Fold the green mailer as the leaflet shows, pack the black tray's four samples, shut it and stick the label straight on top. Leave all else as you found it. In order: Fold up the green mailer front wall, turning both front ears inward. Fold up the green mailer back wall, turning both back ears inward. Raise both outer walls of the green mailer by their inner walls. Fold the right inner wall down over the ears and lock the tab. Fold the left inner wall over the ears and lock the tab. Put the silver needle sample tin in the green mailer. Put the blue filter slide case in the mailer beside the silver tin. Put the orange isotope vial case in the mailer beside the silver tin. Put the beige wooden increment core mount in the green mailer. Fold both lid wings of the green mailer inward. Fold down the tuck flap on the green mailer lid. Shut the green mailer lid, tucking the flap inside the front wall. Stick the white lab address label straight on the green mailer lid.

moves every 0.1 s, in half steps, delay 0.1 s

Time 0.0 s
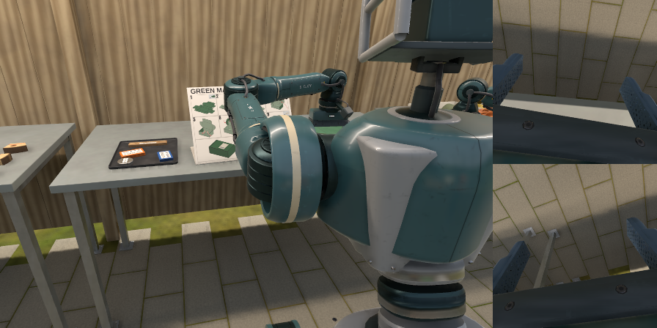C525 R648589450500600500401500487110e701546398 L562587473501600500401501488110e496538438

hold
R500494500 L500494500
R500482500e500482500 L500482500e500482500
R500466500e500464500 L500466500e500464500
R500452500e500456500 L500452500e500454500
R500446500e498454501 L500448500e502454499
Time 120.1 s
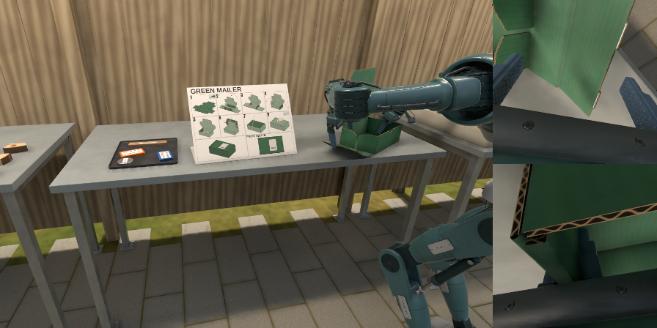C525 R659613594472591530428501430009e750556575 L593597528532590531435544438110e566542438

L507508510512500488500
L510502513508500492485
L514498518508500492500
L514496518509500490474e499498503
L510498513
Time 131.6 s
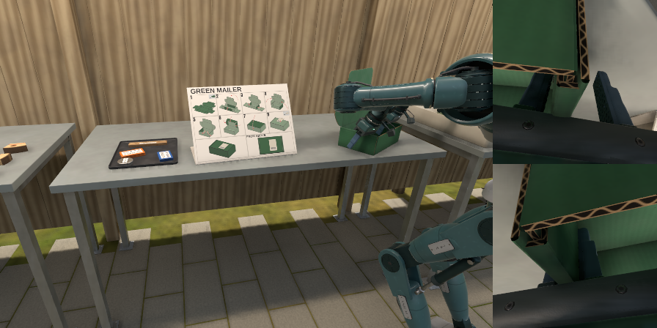C525 R658613593471591530429500430009e749556575 L612612548464590526427490432045e578548484

L483544492
L484544494
L485544496
L488544497
L488544498496498511510
L489542500
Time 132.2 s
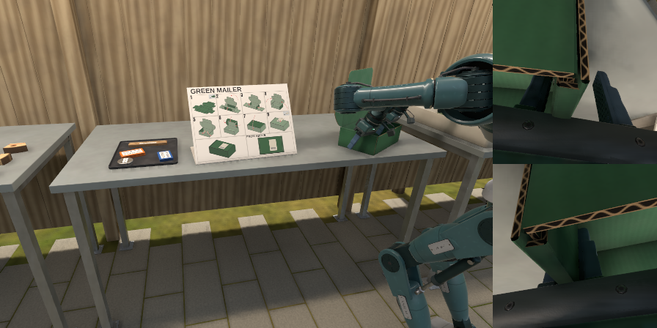C525 R658613593471591530429500430009e749556575 L612613548465591525427491432044e578549484

L489542500
L489542500498498512490
hold
hold
hold
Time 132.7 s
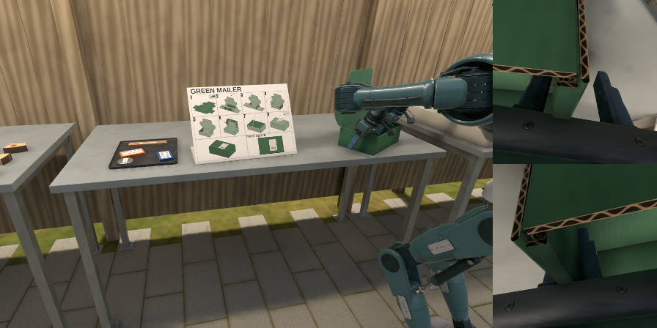C525 R658613593471591530429500430009e749556575 L612613547466591524427490432044e578549484

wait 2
R509526507499502498500 L492528501500500509500
R503520503 L494516502500500504500
R501516502 L495510504502500504500
R501514502497502499500 L493506509502502504500
R503514501497508499500 L489506516502506504500
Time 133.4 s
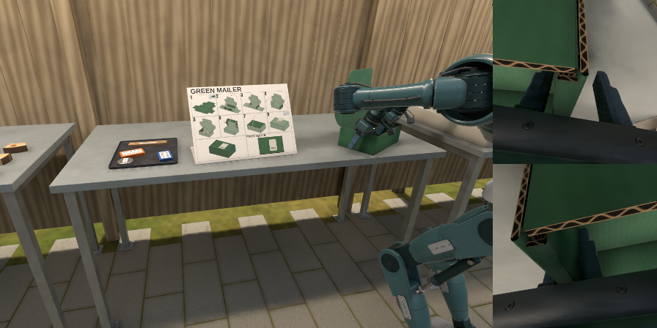C525 R658613593471591530428500430009e749556575 L612613548468592524426492433044e577549483

R507514501497512499500 L484506524502510506500
R509514500497516499500 L482506529502514504500
R511514500497518499500 L482508534499518503500
R513514499499520498500 L480508535501518502500
R512514497499520498500 L482508534501518502500
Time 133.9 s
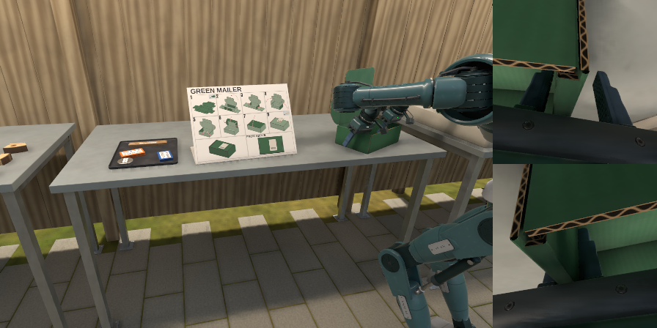C525 R659613593475591533420500440009e749557575 L609613554470591528418491443044e577548483

R508514499499516498500 L484508529502514504500
R506514499497512499500 L489508524502510504500
L494506516
R504512498499504498523 L500504509
R502512499499502498500
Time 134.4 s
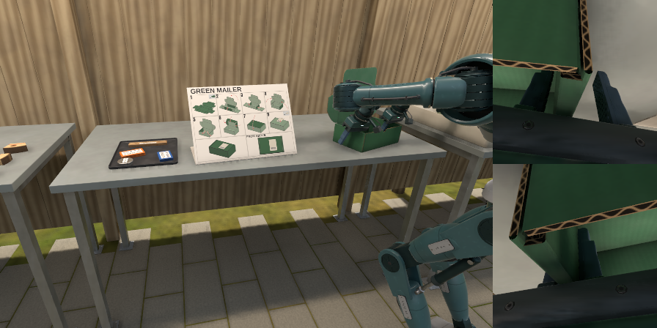C525 R661613593479591535414500448015e748558575 L606612560473591531413490451044e578547484

hold
hold
L502504504500500500500
R500502500 L508498508
R500492500 L514490511e506488515
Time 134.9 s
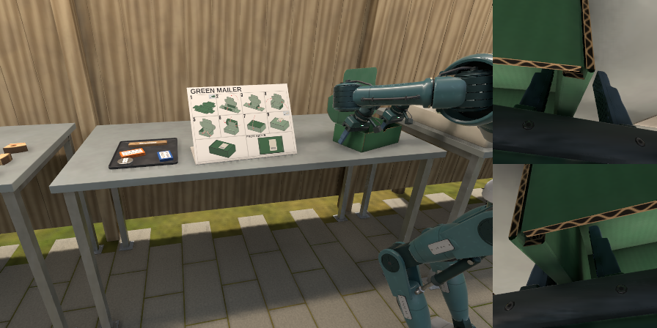C525 R661613593480592534414500448032e748558575 L607612560473591531413491451044e578547484

R500472500e502482506 L510470509
R500458500e499474507 L503456503
R499470498 L501468502
hold
hold
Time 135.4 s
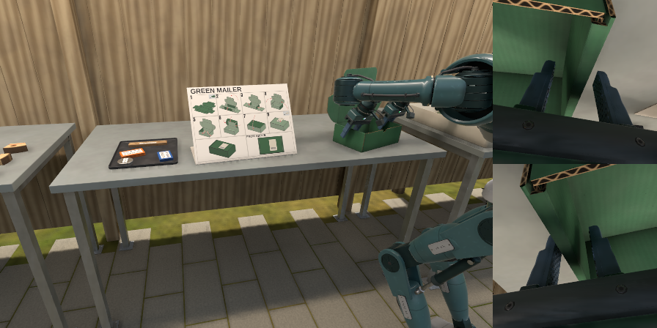C525 R661607593479591535414500448032e748554576 L609605561473591531413491451044e578543486

hold
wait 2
L501502497
hold
hold
L499500498
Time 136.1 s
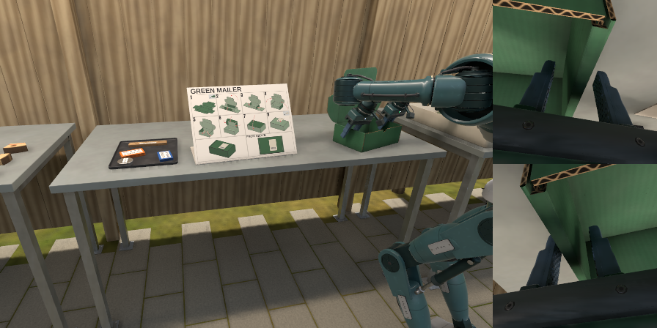C525 R661607593479591535414500448032e748554576 L609605561473591531413490451044e578543486

hold
L500500500
R500496500 L501496502
R500484500e502484499 L500484500e501486502
R500468500e502466499 L500468500e500468500
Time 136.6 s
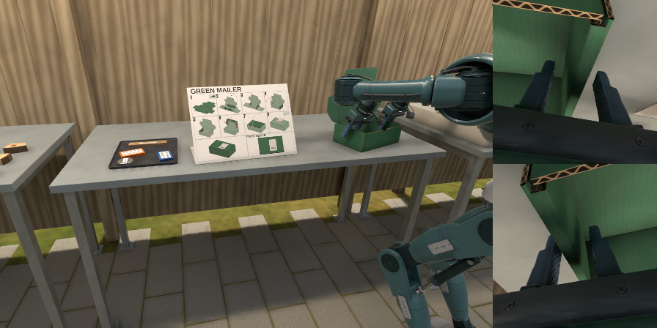C525 R661605593479592535414500448032e748553576 L609604561472591531413490451044e578542486

R500454500e502456499 L500456500e500456500
R502450499e501454502 L500450500e500452500
R500454500e501458502 L500452500e500458500
R500460500e500462500 L500460500e500464500
R500460500e500460500 L500462500e500462500
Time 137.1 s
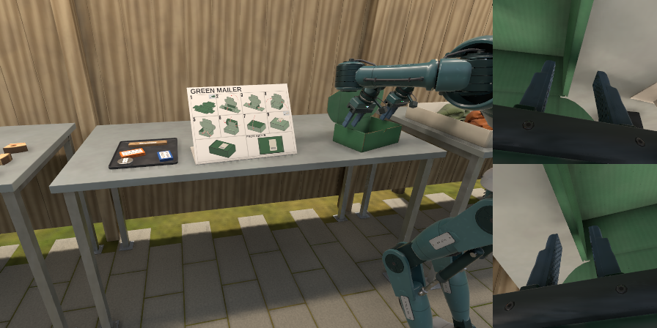C525 R661593593479591535414500449032e748541576 L609591561472591531413490451044e578530485

R500464500e500462500 L500464500e500460500
R500476500e499468498 L500476500e501468502
R500490500e499482498 L500490500e503482501
hold
hold
